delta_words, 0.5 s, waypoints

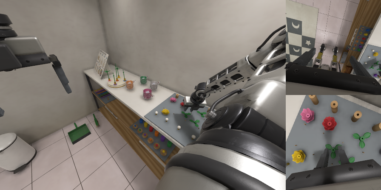R 304 444 467, 4 94 34, 99 0 -12, 30. L -247 132 179, 0 100 0, 71 0 71, 110. Base. Head -45 35. Camera 503, 0 57 82, 100 0 0

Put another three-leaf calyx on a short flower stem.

R left 5 down 31 away 1 ccw 6 B500500500
